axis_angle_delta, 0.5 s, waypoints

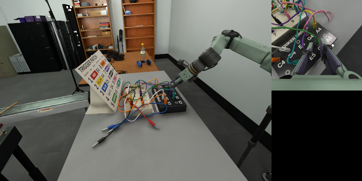R 714 -68 90, 58 -31 -75, -49 -87 -1, 21. Base. Camera 761 645 447, 22 -84 -49, -97 -22 -6

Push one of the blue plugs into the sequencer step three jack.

position: -3.7 1.9 6.3
